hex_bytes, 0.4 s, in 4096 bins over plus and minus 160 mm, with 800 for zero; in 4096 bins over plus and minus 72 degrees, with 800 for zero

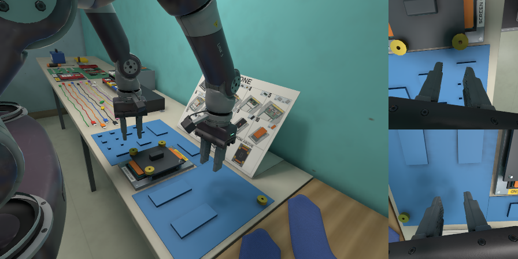R 72 335 467, -1 100 0, -73 0 69, 35. L -179 341 600, 0 100 0, -93 0 -38, 36. Base. Camera 421, 3 46 89, 100 -8 0

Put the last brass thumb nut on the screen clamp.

6443BA8317FC7FB76EA019CB82B84C7FF8055079F1800800800
